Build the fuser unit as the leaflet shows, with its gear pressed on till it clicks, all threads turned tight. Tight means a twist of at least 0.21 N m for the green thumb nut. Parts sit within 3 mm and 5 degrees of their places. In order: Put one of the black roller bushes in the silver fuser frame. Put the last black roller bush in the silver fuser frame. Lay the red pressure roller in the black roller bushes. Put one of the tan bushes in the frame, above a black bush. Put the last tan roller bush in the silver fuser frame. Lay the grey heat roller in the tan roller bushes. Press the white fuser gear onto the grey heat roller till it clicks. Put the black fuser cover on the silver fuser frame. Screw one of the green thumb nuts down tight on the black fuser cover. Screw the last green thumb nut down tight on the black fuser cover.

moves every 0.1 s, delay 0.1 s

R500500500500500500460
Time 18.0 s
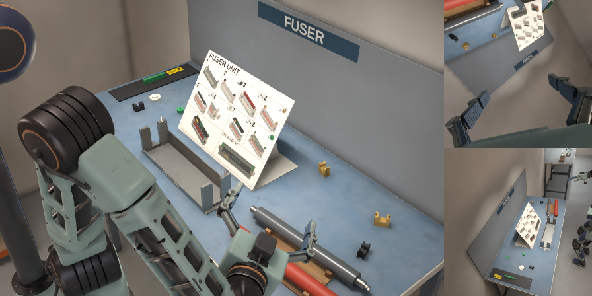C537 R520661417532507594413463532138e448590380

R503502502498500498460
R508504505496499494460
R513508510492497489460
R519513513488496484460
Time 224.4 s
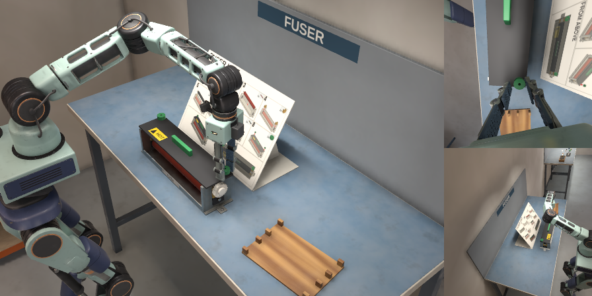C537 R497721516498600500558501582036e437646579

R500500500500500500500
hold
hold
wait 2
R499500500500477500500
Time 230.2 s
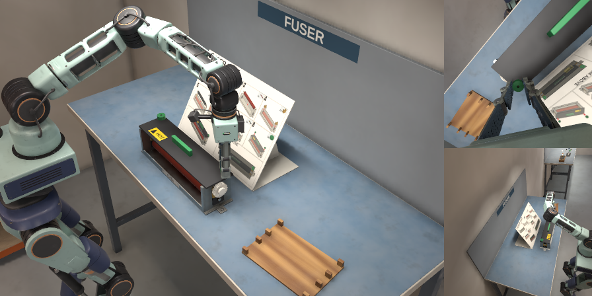C537 R497721517498600500490500599026e436641578

R501500497499524499500
R501500497499518500500
hold
hold
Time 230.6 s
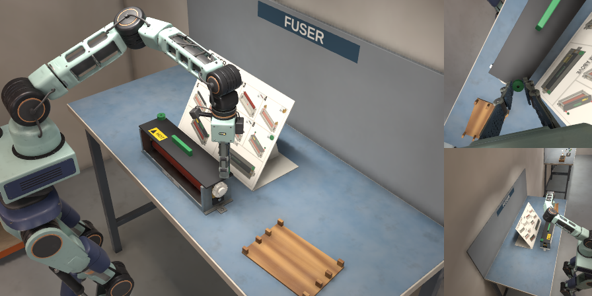C537 R497721517498600500512500599026e436642578

R501500497499513500500e502507503
R501500497499524500500
R501500497499517500500
hold
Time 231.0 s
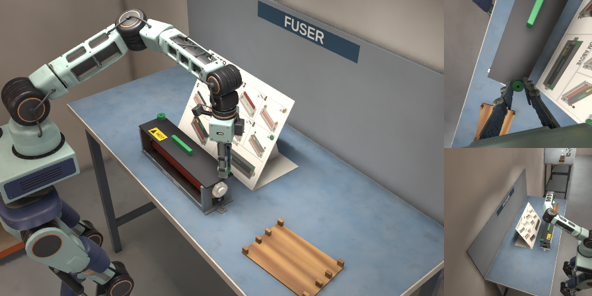C537 R497721517498600500530500595026e437644579

R501500497499502499500
hold
R501500497499500500500
hold
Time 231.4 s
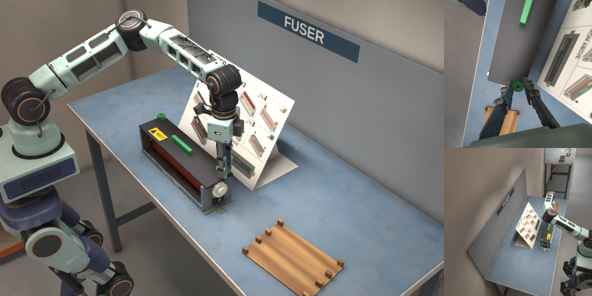C537 R497721517498600500535500594026e437644579

hold
R500500500500500500500
hold
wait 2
R500500499500500500510
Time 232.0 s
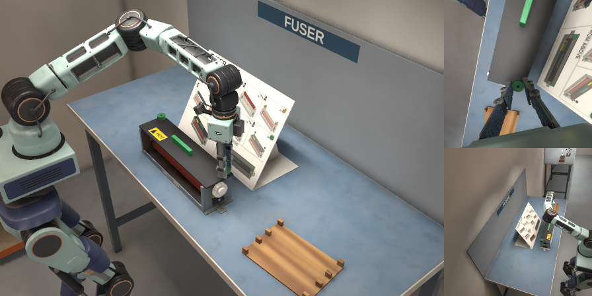C537 R497721517498600500535500594026e437644579

R500500499500500500509
hold
hold
R500500501500498500500
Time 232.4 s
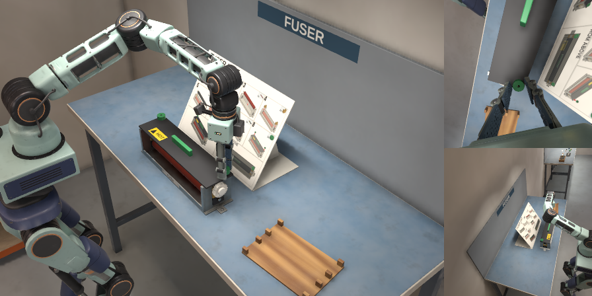C537 R497721517498600500535500594035e437644579

R501500499499482500500
R501500497499460500500
R501499497500448500500e498489494
R500499499501446500500
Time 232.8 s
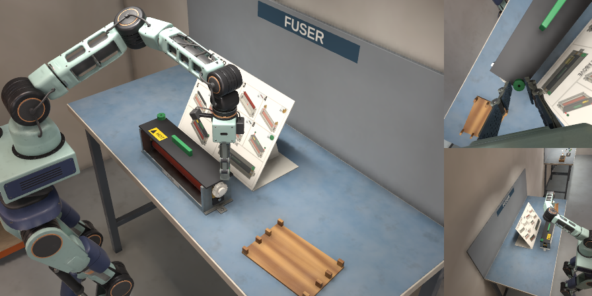C537 R497721516498600499496501600035e436642578

R500500500500446500500
R500500499500447500500e496487494
R500500500501464500500
hold
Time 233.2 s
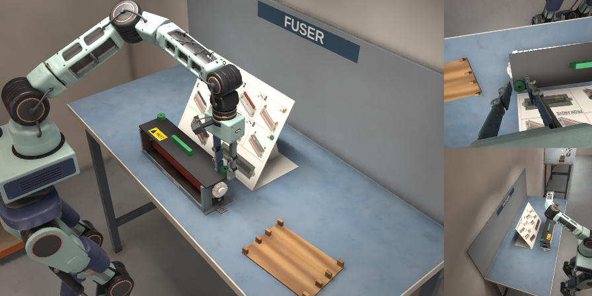C537 R497721516498600499426499568035e435636575

R500500500500498500500
hold
R500500500500501500483
R500500500500505500500
R499500500500511500500
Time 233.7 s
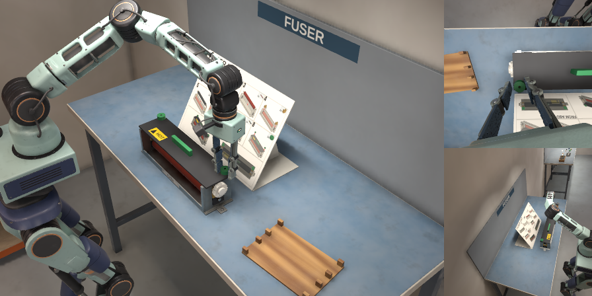C537 R497721516498600500423499564035e434635575

R501500499499515499500
R502500499499515499500
R502500499500514499500e502506503
R502500498500513499500
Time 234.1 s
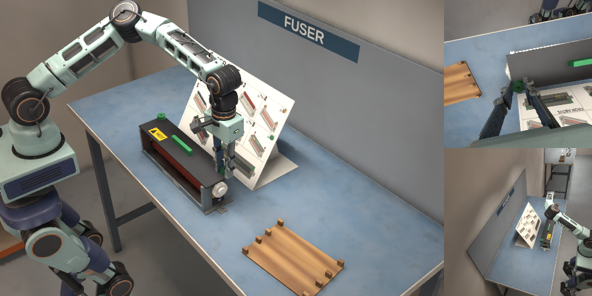C537 R496721517498600500436499577026e434636576

R503499498499513500500
R503499498499513500500
R503500498499511499500
R503500498500507499500
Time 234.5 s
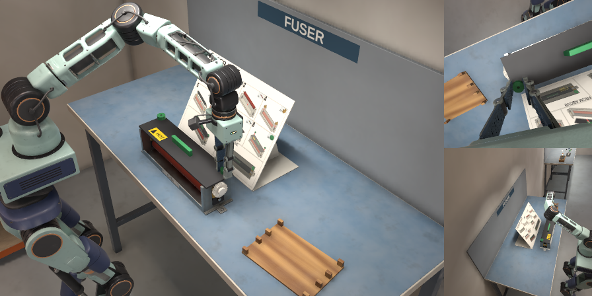C537 R496721517498600500452499588026e435638577

R503500498500505499500
R503500498499505499500
R503500498499505499500
R503500497499505499500
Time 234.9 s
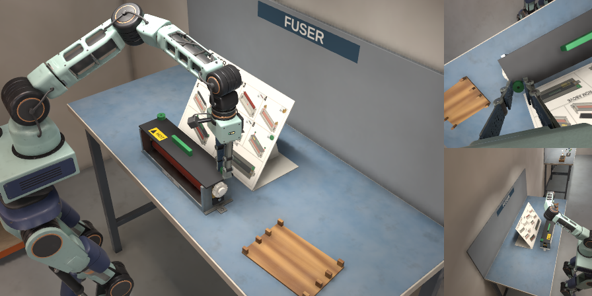C537 R496721517498600500460499592026e435639577

R503500497499505499500
R503500497499505499500
R503500497499505499500
R503500497499505499500
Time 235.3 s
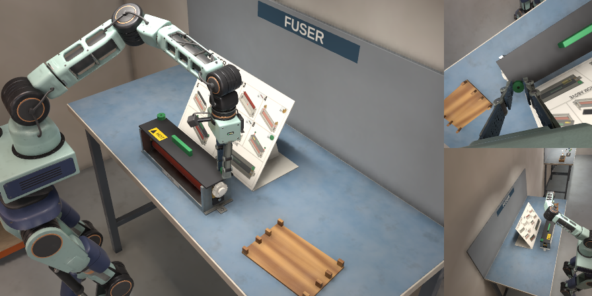C537 R496721517498600500467499594026e435639577

R503500497499505499500
R503500497499505499500
R503500497499508499500
R503500497499511499500e501506503
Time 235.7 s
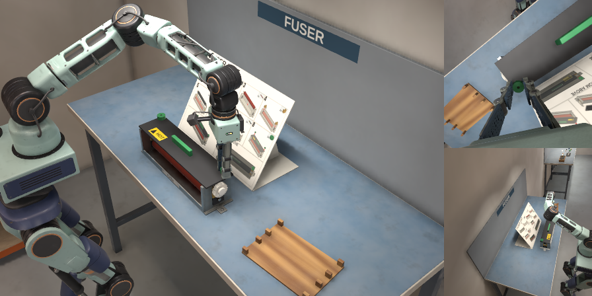C537 R496721517498600500473499596026e435639577

R503500497499510499500
R503500497499507499500
R503500497499505499500
R503500497499505499500
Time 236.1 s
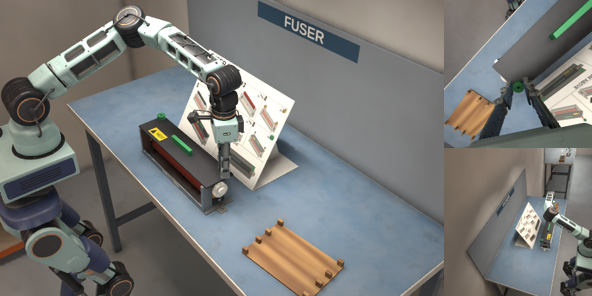C537 R496721517498600500486499599026e436641578

R503500497499505499500
R503500497499505499500
R503500497499508499500
R503500497499511499500
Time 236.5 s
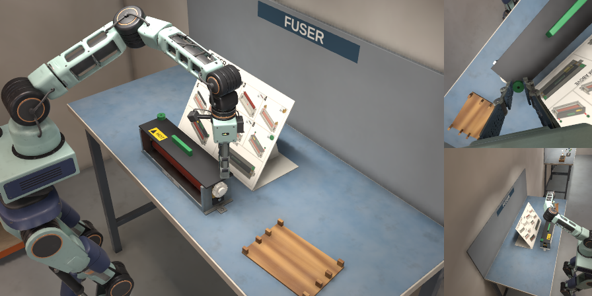C537 R496721517498600501493499600026e436641578

R503500496499513499500
R503500496499514499500
R503500496498514499500
R503500496498514499500e502507503
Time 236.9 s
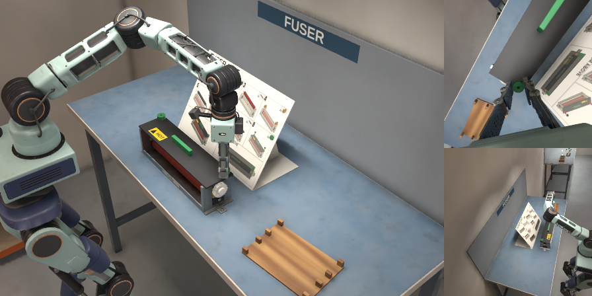C537 R496721517498600501511499599026e436642578

R503499496499514499500
R503499496499513499500
R503499496498510499500
R503499495498507499500
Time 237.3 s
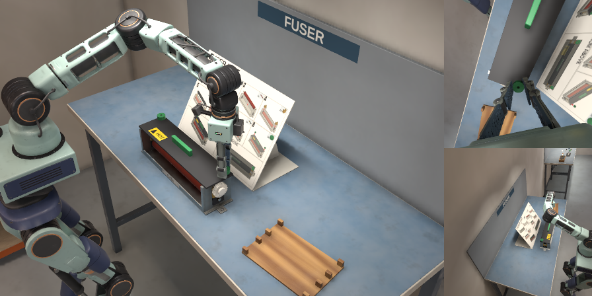C537 R496721517498600501530500595026e436644579

R503499495499506499500
R503499495499505499500
R503499495499505499500
R503499495499505499500
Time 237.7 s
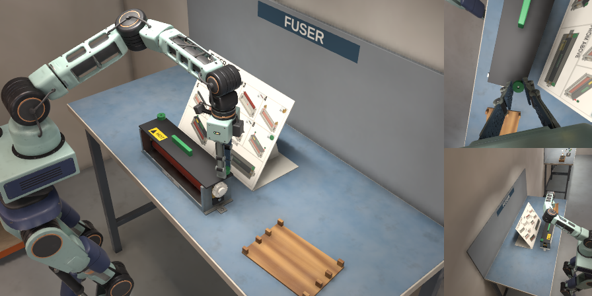C537 R496721517498600501538500592026e437644579

hold
hold
R503499495498514499500
R503499495498524499500e502508503
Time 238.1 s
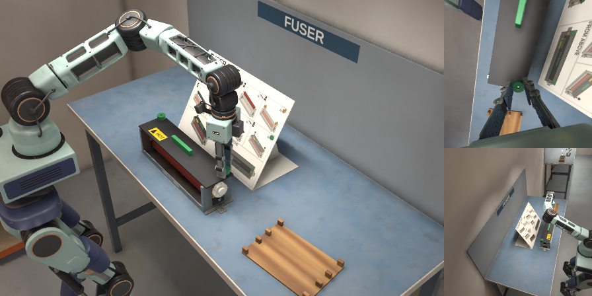C537 R496721517498600501542500591026e437644579

R503499495499518499500
hold
hold
R500500499500500500500
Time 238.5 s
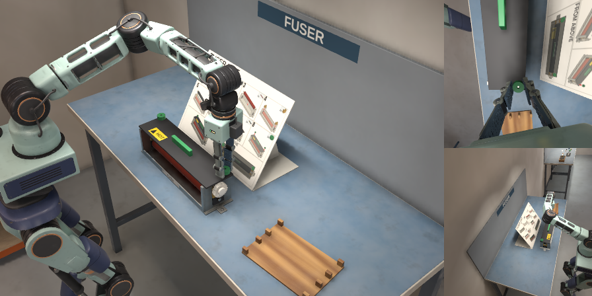C537 R496722518498600501562500579026e437646580

hold
hold
hold
R500500500
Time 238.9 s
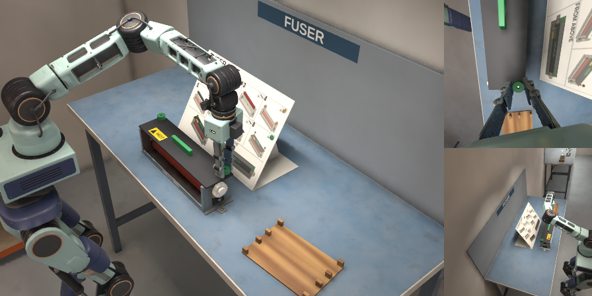C537 R496722518498600501562500579026e437646580

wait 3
R500500500500500500510
R500500500500500500509
hold
hold
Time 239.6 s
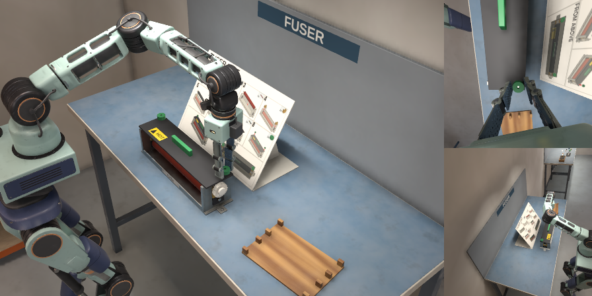C537 R496721518498600501562500579036e437646580

hold
R501500498499486499500
R502500496499464499500
R502499496500451500500e499491494
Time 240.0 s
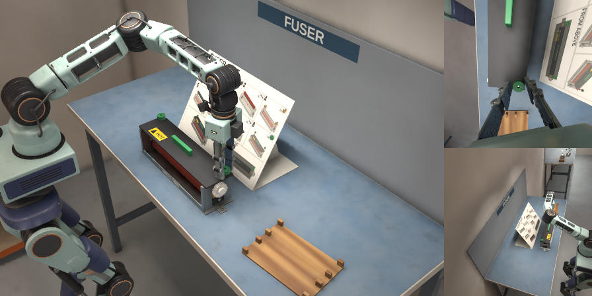C537 R497722517499600500548501588035e437645580

R501499498500446500500e498490495
R500500500500445500500
R499500500500446500500
R500500499500461500500
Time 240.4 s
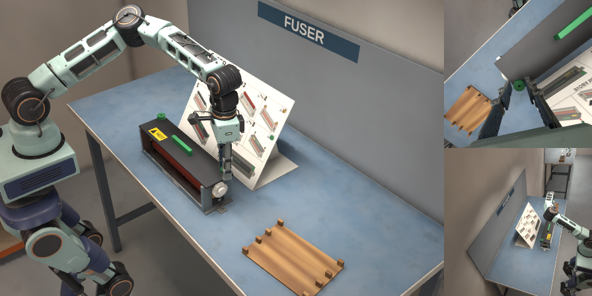C537 R497721516499600500469500595035e436640578

R500500500500483500500
R500500501500496500500
R500500500
R500500500500500500483e501504502
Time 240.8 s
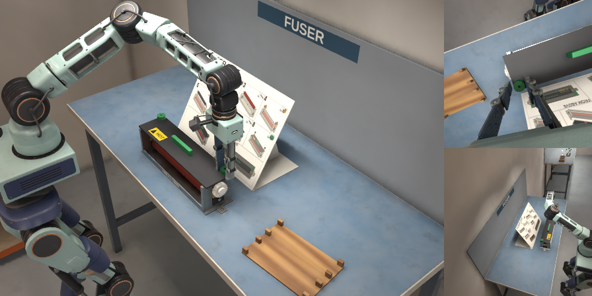C537 R497721516499600499446500584035e435637576

R500500500500504500500
R500500500500511500500
R501499498500515500500
R502499498500515500500
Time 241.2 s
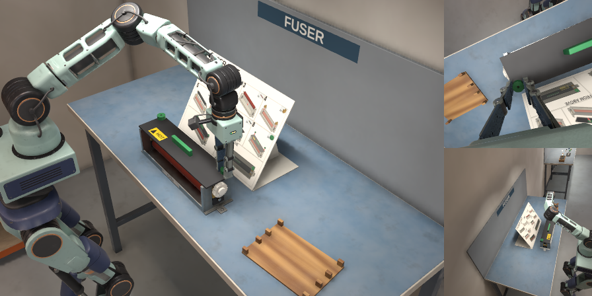C537 R497722517498600500455499589027e435638577

R502499498499514499500
R502499498499513499500
R502499497499514500500
R502499497499514500500
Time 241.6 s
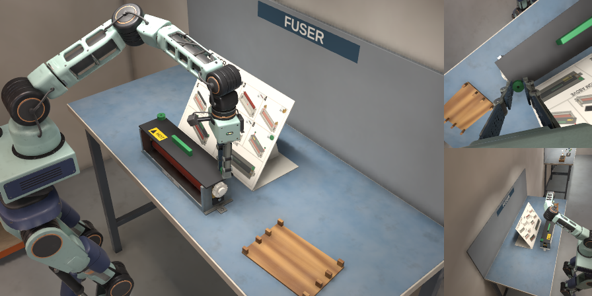C537 R497722517498600500473500596026e435639577

R502499497499514499500
R502499497499514499500e501505503
R502499497499514499500
R502499497499514499500
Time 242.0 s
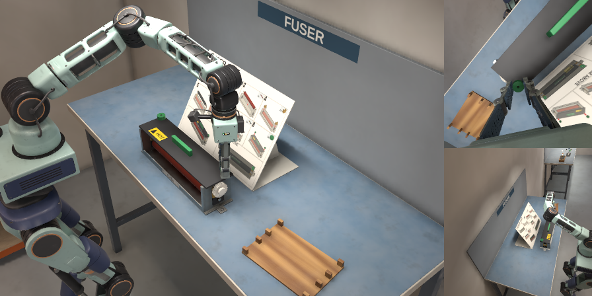C537 R497722517498600500493500600026e436641578

R502499497499513499500
R502499497499514499500
R502499497499514499500
R502499497499514499500e502506502
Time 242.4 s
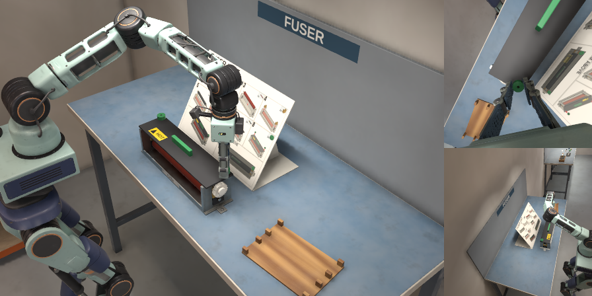C537 R497722517498600500514500599026e436642578

R502499496499514499500
R502499496499513499500
R502499496499514500500
R502499496499514500500
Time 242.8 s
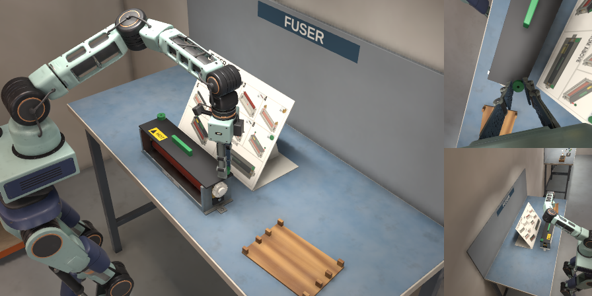C537 R497722517498600501533500595026e437644579

R502499496498514499500
R502499496498514499500
R502499496499510500500
hold
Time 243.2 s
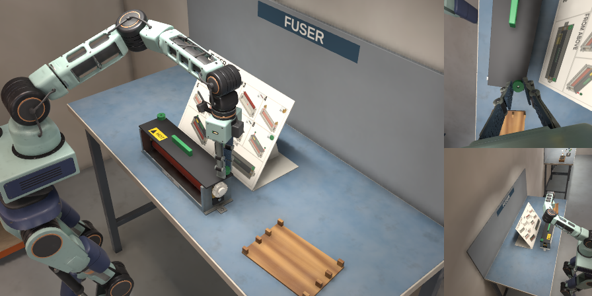C537 R497722517498600501550500586026e437645579

hold
R500500499500500500500
hold
hold
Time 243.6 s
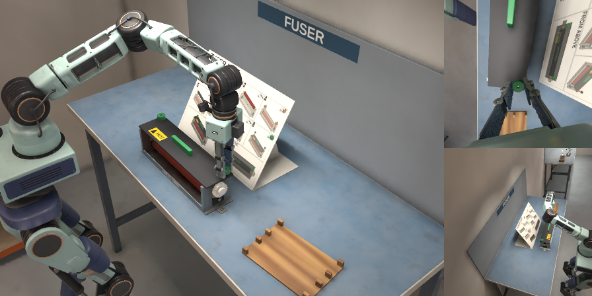C537 R497722517498600501552500586026e437645579

hold
R500500500
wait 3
R500500500500500500510
R500500500500500500509
hold
hold
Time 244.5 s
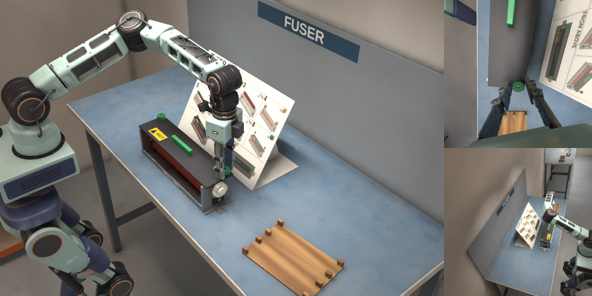C537 R497721517498600501552500586035e437644579

R500500500500499500500
R501500498499484499500
R501500496499463499500
R501499497500450500500e497490496
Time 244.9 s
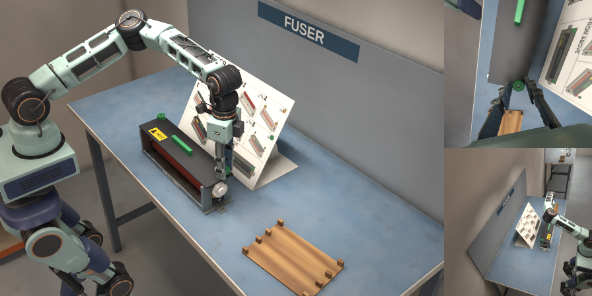C537 R497722517498600500536501593035e437644579

R501499499500446500500
R500500500500446500500
R499500500500446500500e496487494
R500500499500463500500
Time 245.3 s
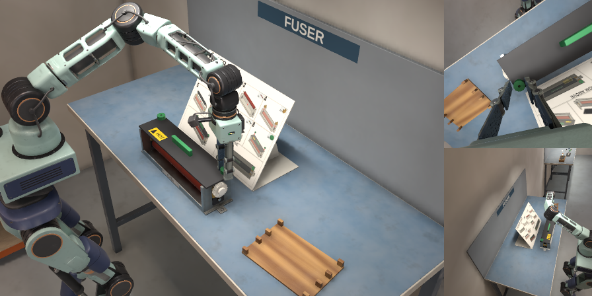C537 R497721516498600499457500590035e435638577

R500500500500484500500
hold
hold
hold
R500500500500507500483
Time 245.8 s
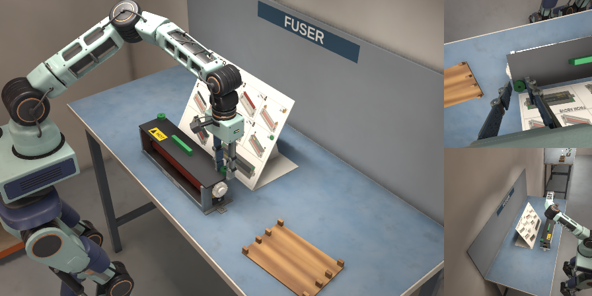C537 R497721516498600499436500577035e434636576

R500500500500513500500
R501500500500515500500
R502500499500514500500
R502500498500513499500
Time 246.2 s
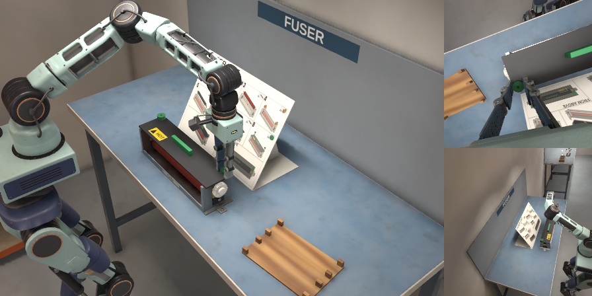C537 R497721517498600500449499586026e435637576

R502500498499513499500
R502500498499513500500e502507503
R502500498499513500500
R502500498499513499500
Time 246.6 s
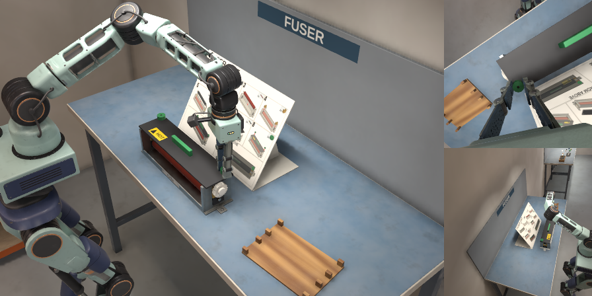C537 R497721517498600500467499594026e435638577

R502500497499514499500
R502500497499514500500
R502500497499513500500
R502500497499509499500
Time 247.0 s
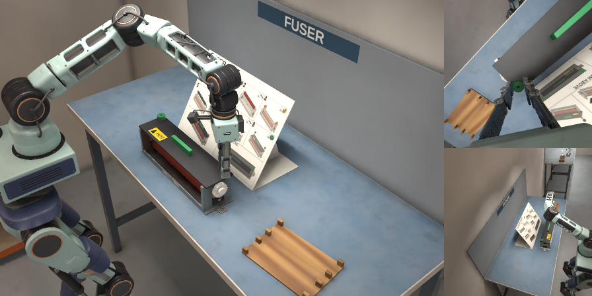C537 R497721517498600500486500599026e435640577

R502500497499506499500
R502500497499505499500
R502500497499505499500
R502500497499505499500
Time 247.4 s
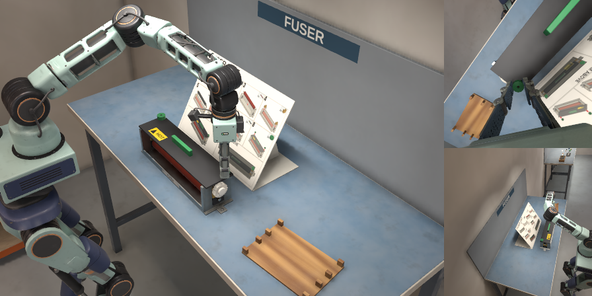C537 R497721517498600500497500600026e436640578

R502500497499505499500
R502500497499505499500
R502500497499504499500e502505502
R502500497499504499500
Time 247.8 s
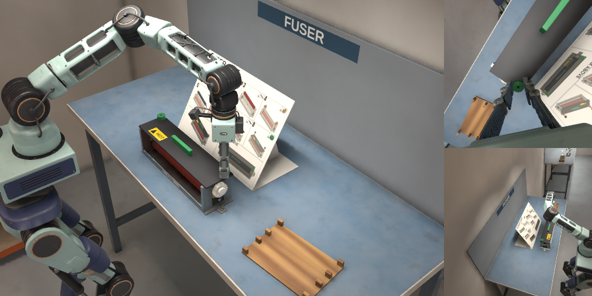C537 R497721517498600500505500600026e436641578

R502500497499505499500
R502500497499505499500
R502500497499505499500
R502500496499508499500
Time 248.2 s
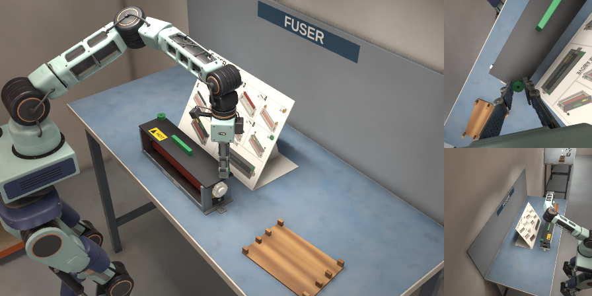C537 R497721517498600500511500599026e436642578

R502500496499511500500
R502500496499509500500
R502500496499506499500
R502500496499505499500
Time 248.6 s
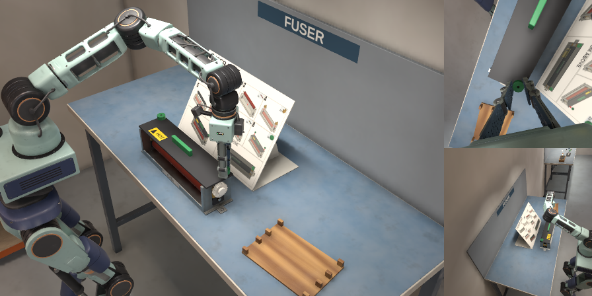C537 R497721517498600500523500597026e436642579

R502500496499505499500
R502500496499505499500
R502500496499505499500
R502500496499505499500
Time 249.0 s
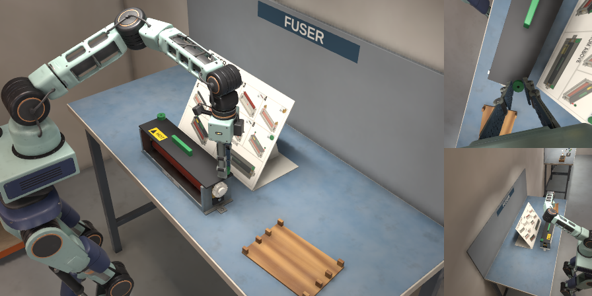C537 R497721517498600500530500595026e436643579

R502500496499505499500
R502500496499504499500
R502500496499504499500
R502500496499505499500
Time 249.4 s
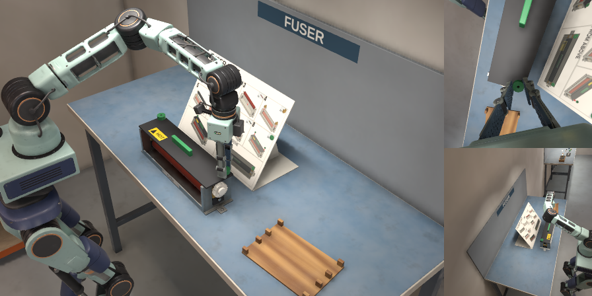C537 R497721517498600500537500593026e436643579

R502500496499505499500
hold
hold
R502500496499513499500e502506502
